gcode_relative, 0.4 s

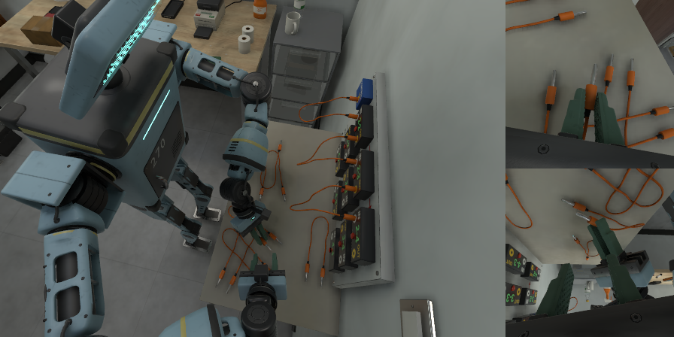R 463 -262 185, -6 72 -69, -96 -23 -16, 41. L 441 -189 83, 49 -40 -77, -57 -82 7, 13. Base. Camera 449 -366 896, -10 46 -88, 98 22 0

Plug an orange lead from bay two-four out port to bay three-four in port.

T2 G91 G1 X-7.2 Y-10.1 Z98.1 A-9.9 B6.5 C4.6 S0.0
